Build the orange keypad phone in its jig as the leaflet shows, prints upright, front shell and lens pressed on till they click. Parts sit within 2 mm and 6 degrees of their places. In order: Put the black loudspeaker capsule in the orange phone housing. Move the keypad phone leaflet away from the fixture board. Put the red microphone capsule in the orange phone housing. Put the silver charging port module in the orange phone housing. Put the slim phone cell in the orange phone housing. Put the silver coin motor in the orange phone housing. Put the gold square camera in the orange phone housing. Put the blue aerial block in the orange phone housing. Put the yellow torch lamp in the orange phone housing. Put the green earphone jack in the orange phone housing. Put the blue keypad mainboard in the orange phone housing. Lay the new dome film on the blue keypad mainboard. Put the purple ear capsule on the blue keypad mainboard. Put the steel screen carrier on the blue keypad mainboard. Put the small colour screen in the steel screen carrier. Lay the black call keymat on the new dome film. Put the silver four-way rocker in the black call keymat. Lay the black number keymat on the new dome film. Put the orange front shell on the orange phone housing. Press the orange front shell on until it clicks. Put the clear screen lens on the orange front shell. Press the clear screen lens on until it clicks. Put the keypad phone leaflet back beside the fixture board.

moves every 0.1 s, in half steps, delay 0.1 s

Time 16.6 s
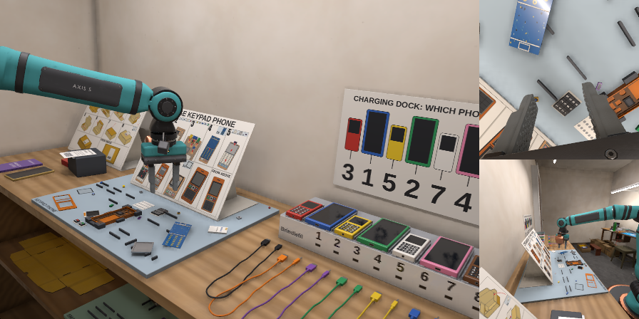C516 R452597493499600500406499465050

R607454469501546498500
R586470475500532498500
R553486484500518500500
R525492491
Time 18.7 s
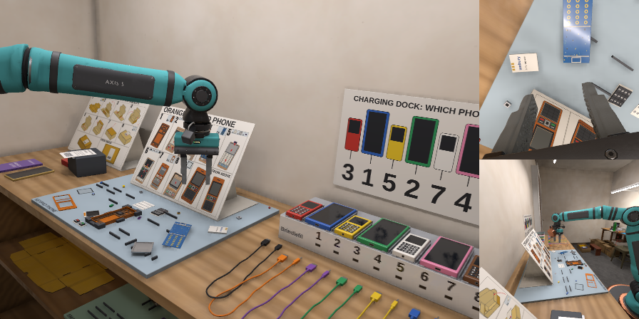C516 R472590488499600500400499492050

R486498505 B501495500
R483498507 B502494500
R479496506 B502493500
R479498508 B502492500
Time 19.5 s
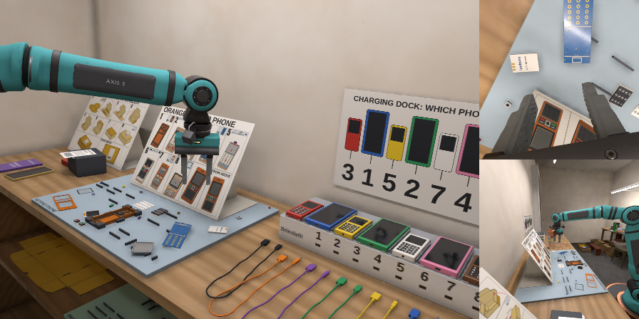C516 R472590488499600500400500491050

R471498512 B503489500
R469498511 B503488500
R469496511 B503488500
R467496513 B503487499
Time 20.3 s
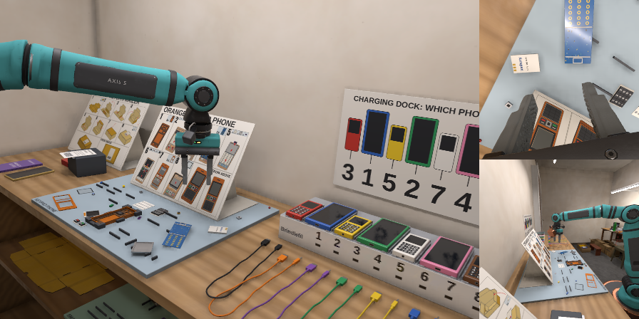C516 R472590488500600500400500492050

R459498515 B504485500
R460498517 B504485500
R458496517 B503484500
R458496517 B504484500
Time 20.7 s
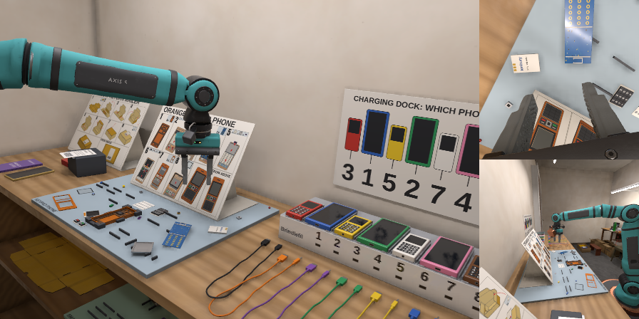C516 R472590488500600500400500492050

R456496516 B504484500
R456498520 B504483500
R456498518 B504483500
R456498516 B504483500
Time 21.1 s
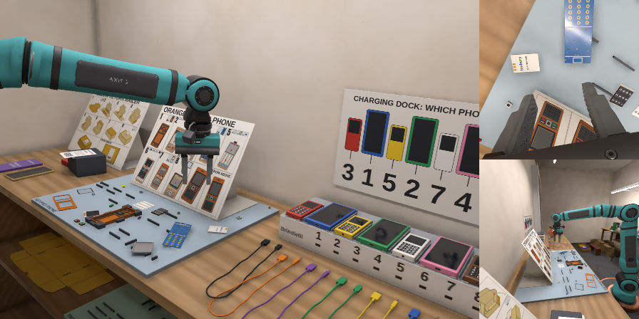C516 R472590488500600500400500492050

R456496518 B504483500
R456496518 B504483500
R456498518 B504483499
R454496518 B504483499
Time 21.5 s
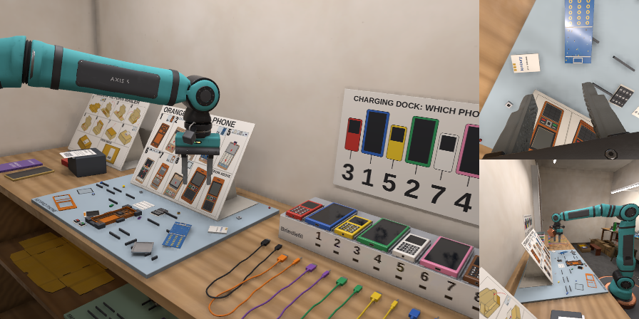C516 R473590488500600500400500492050

R454496518 B504483500
R456498518 B504483500
R457498516 B504483500
R457496517 B504484500
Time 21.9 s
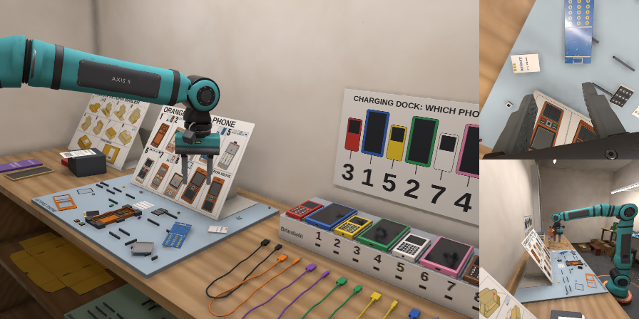C516 R473590487500600500400500492050

R457496516 B504484500
R458498517 B504484500
R459498517 B504484500
R458498517 B503484500
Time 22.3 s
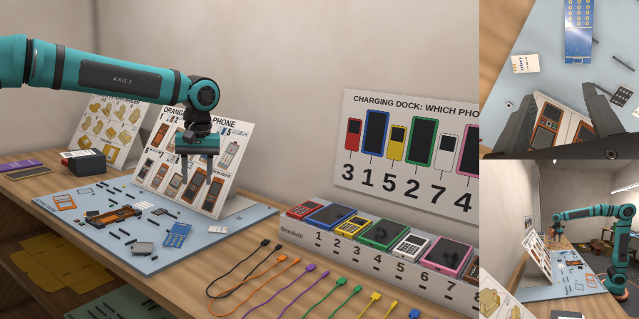C516 R473590487500600500400500492050

R459496517 B503485500
R461498515 B503486500
R462498517 B504486500
R465498515 B504486500
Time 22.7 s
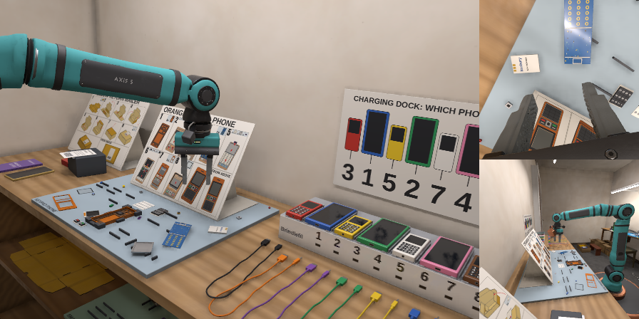C516 R472590487500600500400500492050

R465496513 B503486500
R465496513 B503487500
R465498513 B503488500
R469500513 B503488500
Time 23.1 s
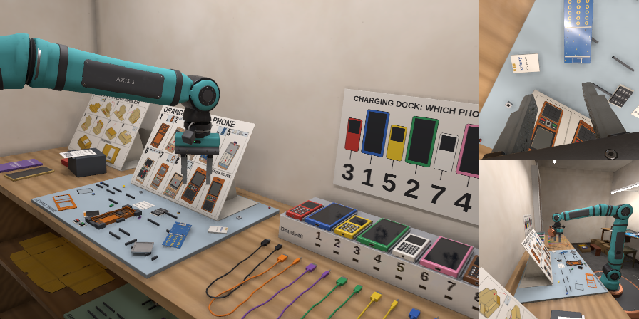C516 R472590487500600500400500492050

R471498512 B503489500
R473496510 B502489500
R473496510 B502490499
R473496508 B502491499
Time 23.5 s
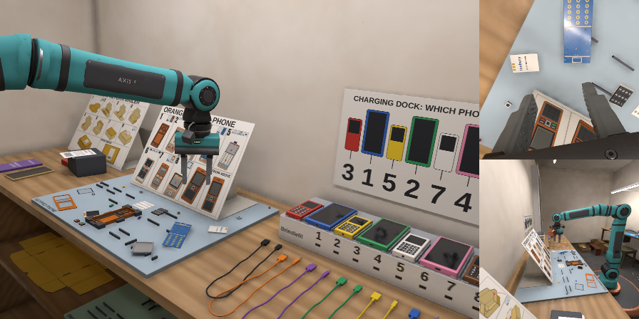C516 R472590488500600500400500492050

R475498510 B502492500
R477498508 B502492500
R481498509 B502492500
R483498507 B502493500
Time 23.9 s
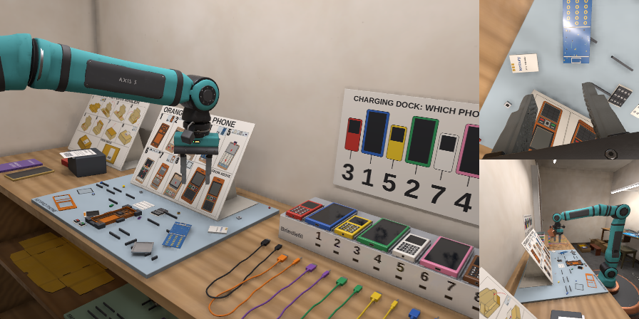C516 R472590488500600500400500492050

R484498505 B501495500
R484498505 B501496500
R486498503 B501496500
R490498503 B501496500
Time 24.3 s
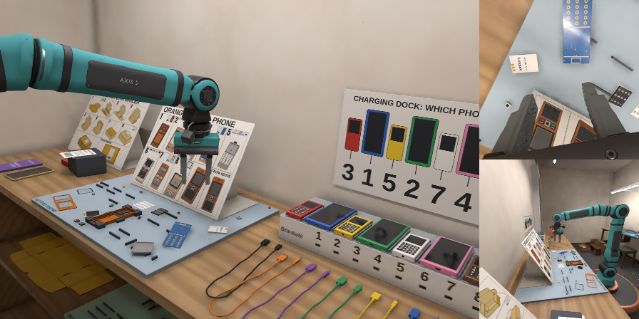C516 R472590488500600500400500492050

R492498501
R494496502 B500498500
hold
hold
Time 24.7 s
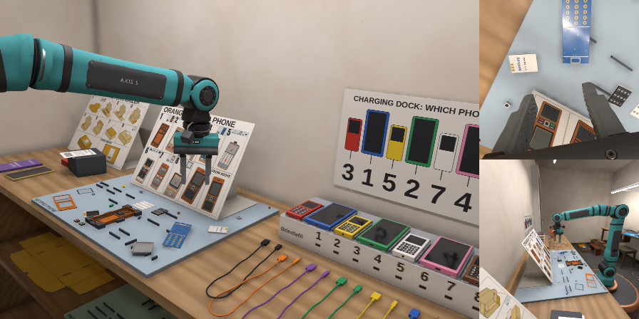C516 R471590488500600500400500492050

R498498500
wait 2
R498478524498494500500
R500456550498488500490
R501434582496480500500
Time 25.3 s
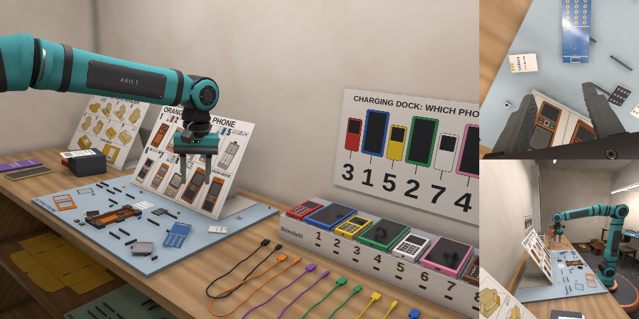C516 R471589488500600500400500491050

R499424602494474499500
R497416613494466501500
R494414617494462501500
R492412615495460503500
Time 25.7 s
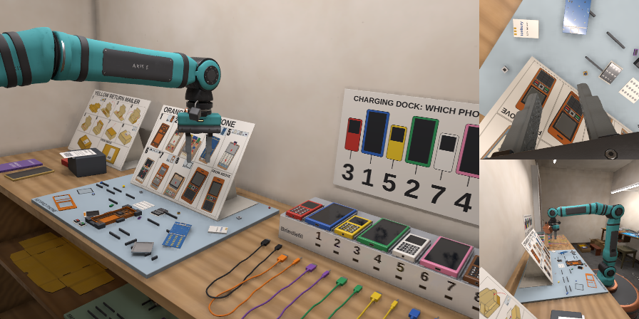C516 R472577504500600497403499478040

R491412616495460503500
R490412617494458504500
R491414620496458505500
R491422623496458507500
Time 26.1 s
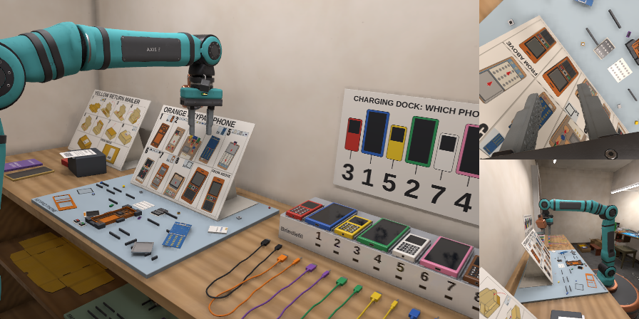C516 R471563523500600494410497456040

R491430624498458508500
R494450625498460511500
R496470622498462513500
R502490609498470514500
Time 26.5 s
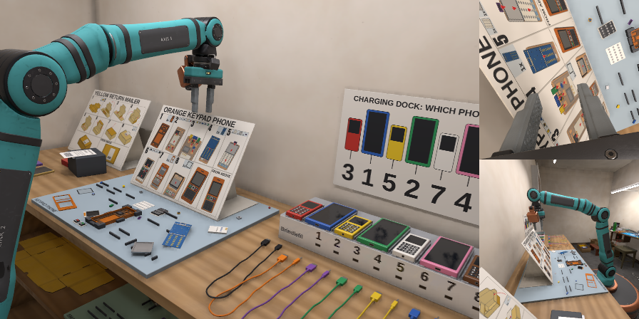C516 R469551544497600491424492436040

R505502588499478513500
R505504554500486508500
R502502526
hold
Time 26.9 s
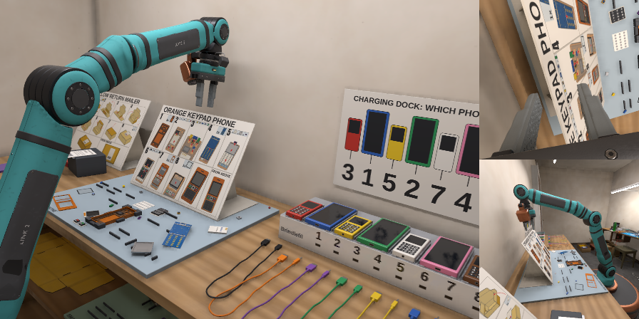C516 R470550560492599489435487425040

hold
R502498499
hold
R500504497
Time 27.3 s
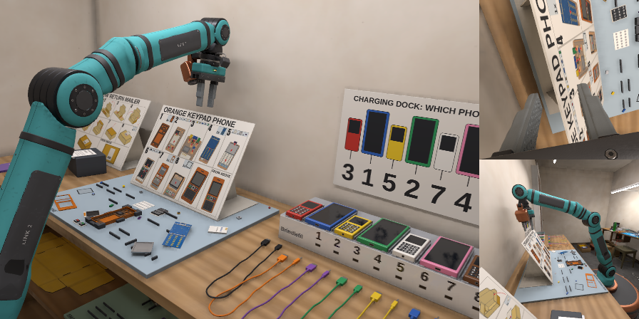C516 R470551561491599489436486424040

R498516494
R496530493
R495544491
R495548491
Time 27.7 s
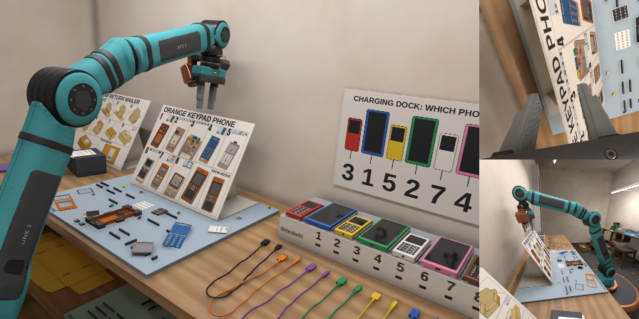C516 R470553561491599489436486425040

R495544491
R495536494500500500485
R496526495
R495512494500500500480
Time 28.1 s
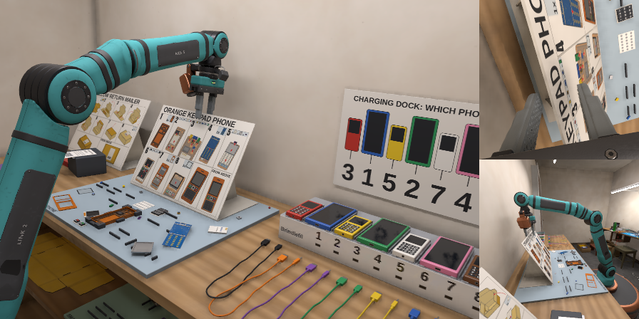C516 R469561560491599489436486425040

R492500488
R485488479
R475478471
R469474463500500500496
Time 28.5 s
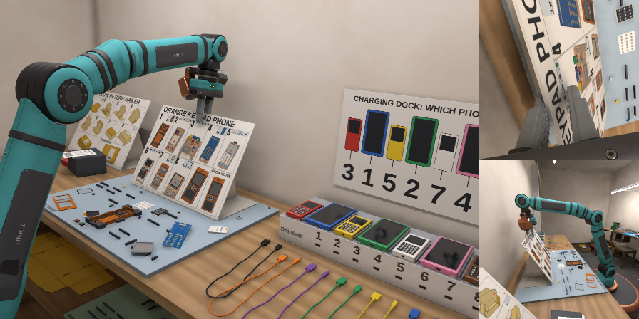C516 R468562559491599489436486425020

R462472456
R459470451500500500497
R456472448
R457474447
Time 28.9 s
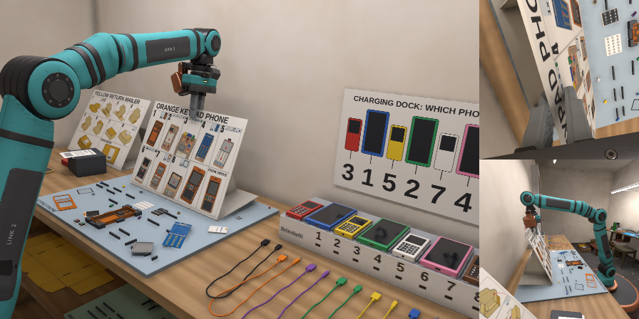C516 R463558552491599489436486425013

R459480448
R463482453
R466486460
R475490471
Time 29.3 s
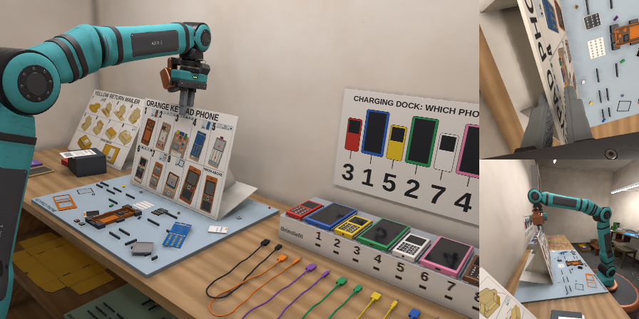C516 R456555544491599489436486425013

hold
R494496490
hold
R499498496500500500487
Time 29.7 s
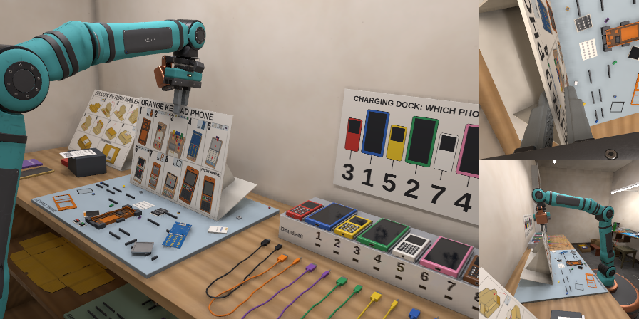C516 R453554541491599489436486425013

hold
hold
hold
hold
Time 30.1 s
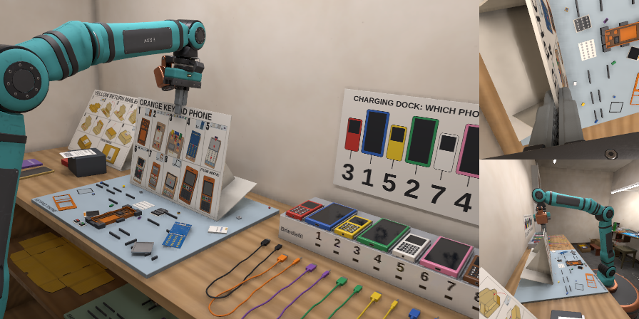C516 R453554540491599489436486425003

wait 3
R502498496
hold
hold
R500492497
R500486497
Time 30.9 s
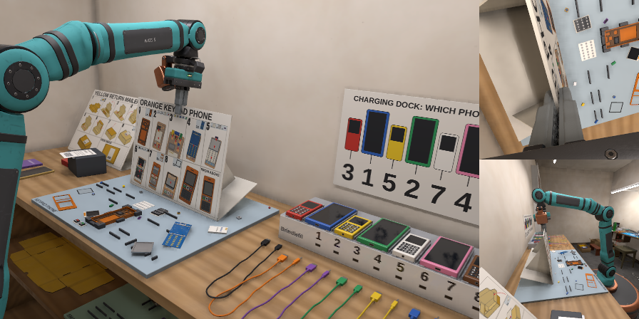C516 R453554540491599489436486425003

R500472497
R500462497
R499456498
R500452500
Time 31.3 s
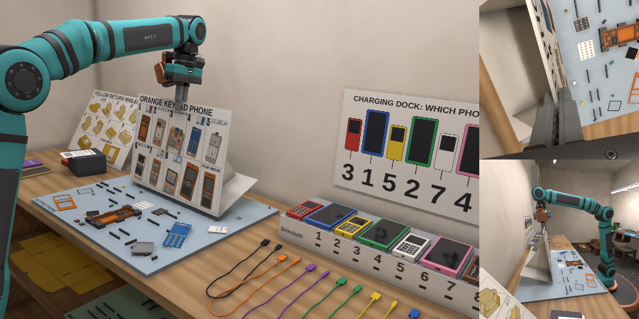C516 R453550540491599489436486425003

R499458498
R500466497
hold
R500488497
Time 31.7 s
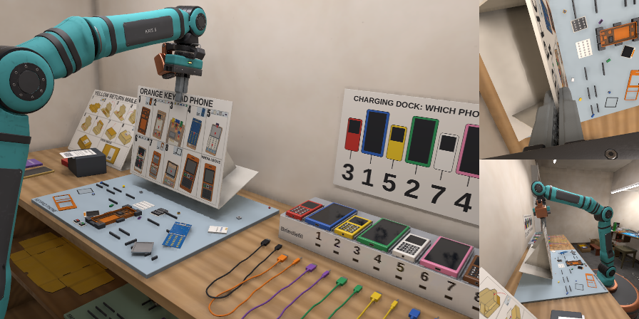C516 R453544540491599489436486425003

hold
hold
hold
R489494483
R480496467
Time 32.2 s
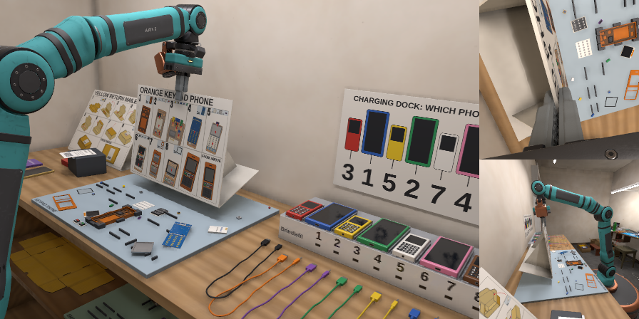C516 R453544540491599489436486425003

R466494448
R459494433
R450494419
R445496410
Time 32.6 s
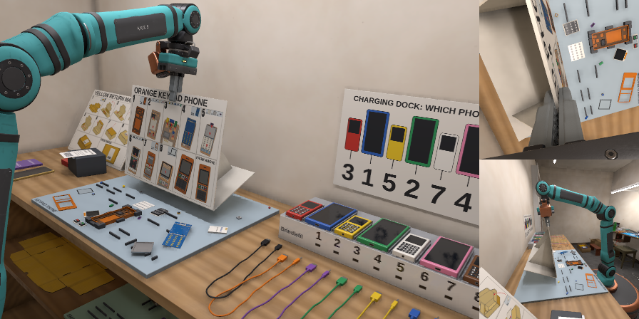C516 R449543533491599489436486425003

R441496406
R440496404
R440496404
R444496403
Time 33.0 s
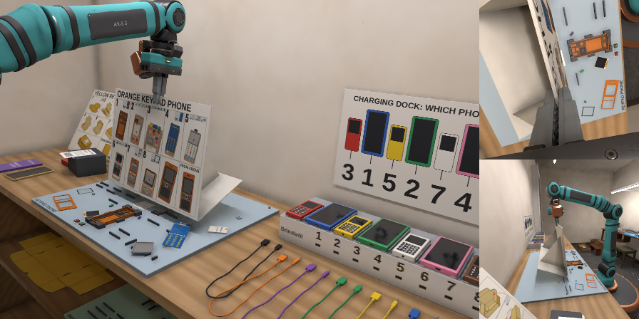C516 R439544518491599489436486425003

R454496400
R467496397
R490496393
R512494393500502500500
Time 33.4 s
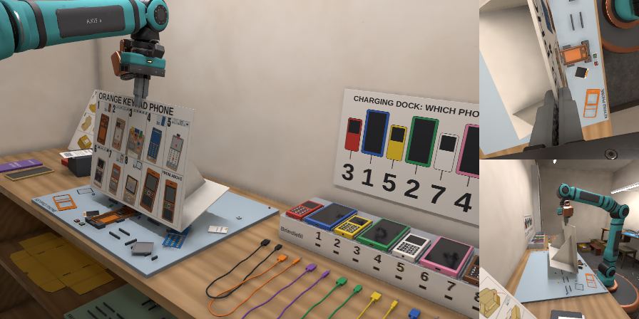C516 R431544502491599489436486424003

R537496398
R554496406
R568496413500500500500
R574496418
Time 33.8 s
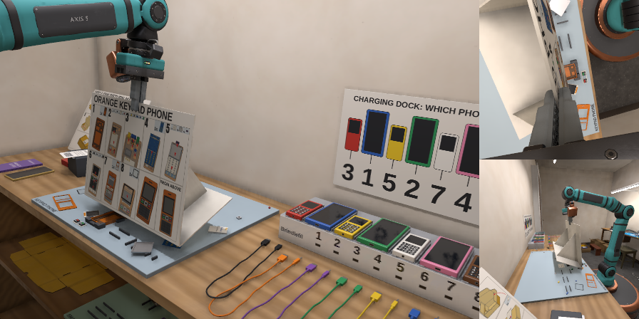C516 R436543485491599489435486425003

R577496418
R579496420
R579496420
R580496421
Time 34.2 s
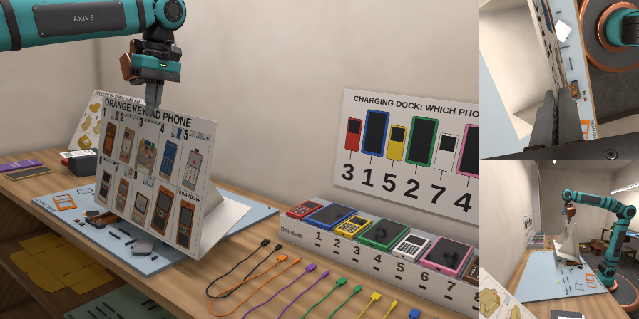C516 R448543471490599490436486425003

R580498421
R580498421
R579496420
R579496420
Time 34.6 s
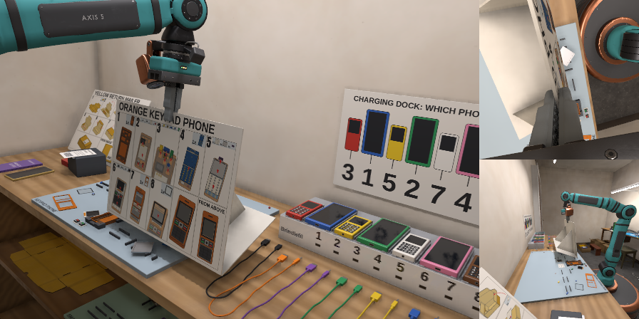C516 R461544458490599490436486425003

R579496420
R579496420
R579496420
R579496420
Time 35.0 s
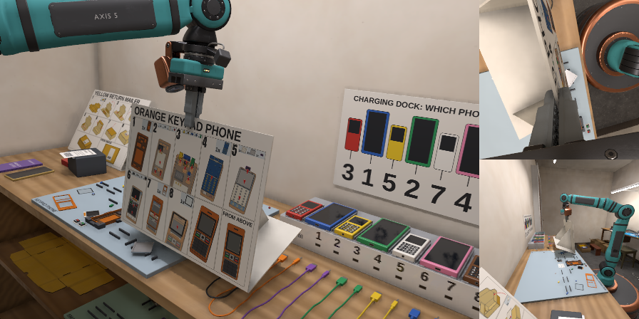C516 R475544445490599490436486425003

R579498420
R580498421
R579496420
R580496421
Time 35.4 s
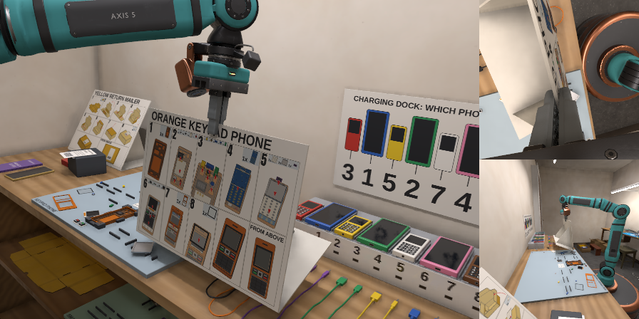C516 R488544432490599490436486425003

R579496420
R579496420
R579496420
R579496420
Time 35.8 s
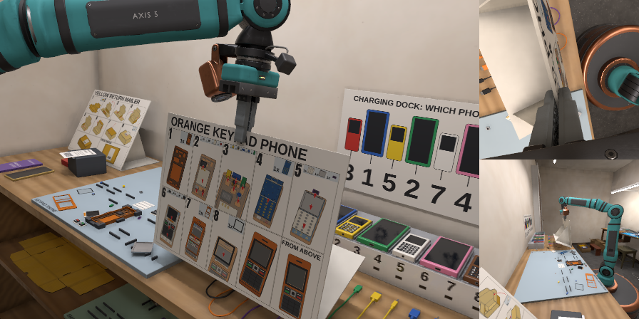C516 R501544419490599490436486425003

R580498421
R578498422
R577502421
R574508424
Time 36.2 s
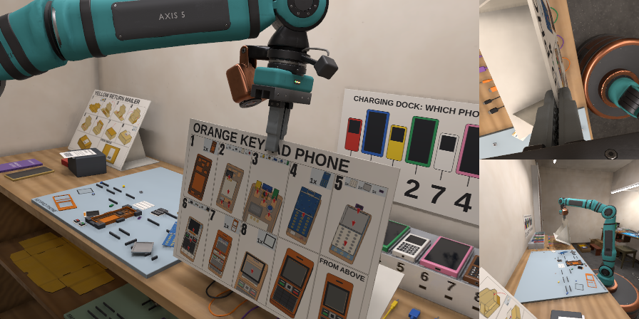C516 R515544405490599490436486425003

R562524434
R548538448
R526544469
R511542485
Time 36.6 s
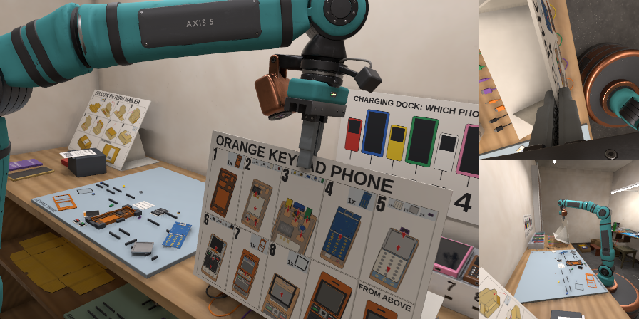C516 R526547394491599489436486425003

R502528496
hold
R497502500
hold
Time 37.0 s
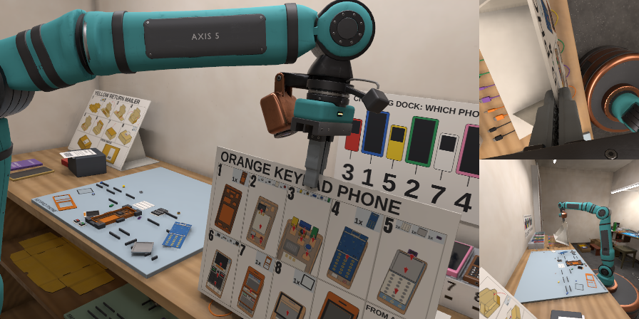C516 R528554392491599489436486425003

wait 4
R496494501
R494494502
hold
hold
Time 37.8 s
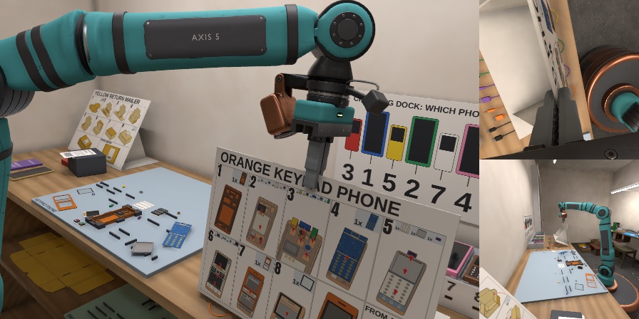C516 R528554392491599489436486425003

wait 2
R497500500
R497504500
R497506500
R497506500
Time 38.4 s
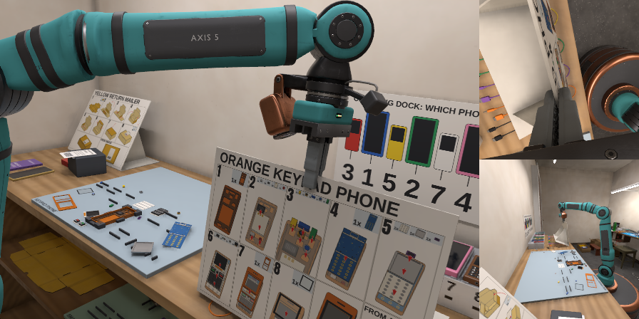C516 R527554393491599489436486425003

R497496500
hold
hold
hold
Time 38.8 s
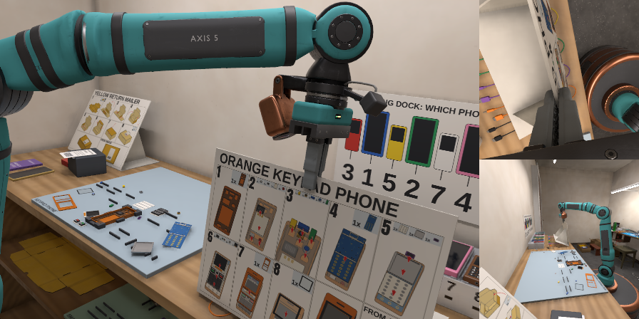C516 R527554393491599489436486425003

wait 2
R497496497500500500510
R499496498
R504498507
R511500516
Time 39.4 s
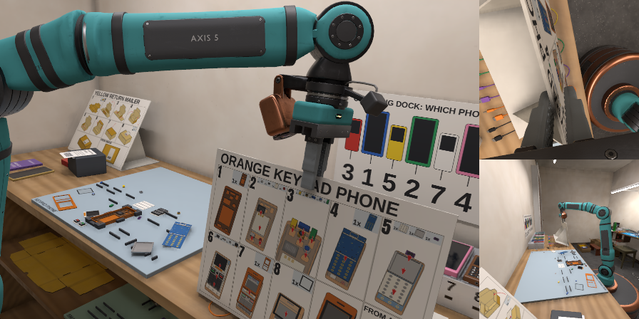C516 R527554393491599489436486425013

R522504529
R531508539502500499504
R536514548
R539516548
